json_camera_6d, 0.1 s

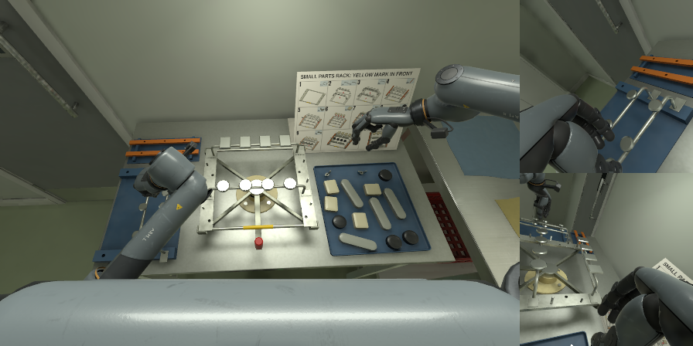R 298 -87 655, -22 60 77, -81 -55 20, 22, tips 17 27 124, 25 66 125, 6 66 124, -13 40 67. L -279 50 667, 1 51 86, 96 23 -15, 26, tips 17 -26 123, 25 -68 125, 6 -68 125, -13 -40 67. Base. Head 0 60. Camera 753, 0 -50 -87
{"right": {"position": [0.298, -0.087, 0.655], "rotation": [-0.545, 0.575, -0.610, -0.809, -0.552, 0.202], "gripper": 0.022, "thumb": [0.017, 0.027, 0.124], "index": [0.025, 0.066, 0.125], "middle": [0.006, 0.066, 0.124], "ring": [-0.013, 0.040, 0.067]}, "left": {"position": [-0.279, 0.050, 0.667], "rotation": [0.269, -0.833, 0.484, 0.963, 0.225, -0.147], "gripper": 0.026, "thumb": [0.017, -0.026, 0.123], "index": [0.025, -0.068, 0.125], "middle": [0.006, -0.068, 0.125], "ring": [-0.013, -0.040, 0.067]}, "base": [0.000, 0.000, 0.000], "head": [-0.002, 1.046]}

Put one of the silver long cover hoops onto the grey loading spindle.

{"right": {"position": [0.298, -0.087, 0.655], "rotation": [-0.545, 0.576, -0.610, -0.809, -0.552, 0.202], "gripper": 0.022, "thumb": [0.017, 0.027, 0.123], "index": [0.025, 0.066, 0.125], "middle": [0.006, 0.066, 0.125], "ring": [-0.013, 0.040, 0.066]}, "left": {"position": [-0.336, 0.064, 0.683], "rotation": [0.010, -0.865, 0.501, 1.000, -0.003, -0.025], "gripper": 0.026, "thumb": [0.017, -0.025, 0.123], "index": [0.025, -0.067, 0.125], "middle": [0.006, -0.068, 0.125], "ring": [-0.013, -0.041, 0.066]}, "base": [0.000, 0.000, 0.000], "head": [-0.001, 1.046]}
